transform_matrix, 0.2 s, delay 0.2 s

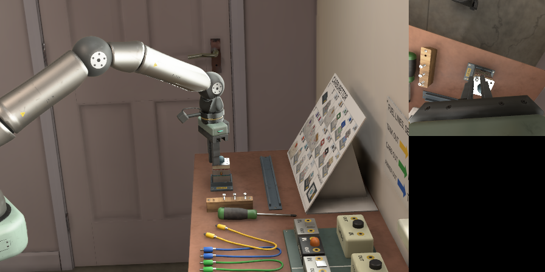R 709 -53 86, 0 0 -100, 21 98 0, 14. Base. Camera -308 -1557 845, 51 78 -35, 82 -56 -5
matrix: -0.978 0.209 0.000 0.709 0.209 0.978 0.000 -0.053 0.000 0.000 -1.000 0.086; gripper: 0.014
base: 0.000 0.000 0.000

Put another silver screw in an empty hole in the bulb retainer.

matrix: -0.978 0.209 0.001 0.709 0.209 0.978 0.002 -0.055 -0.001 0.002 -1.000 0.096
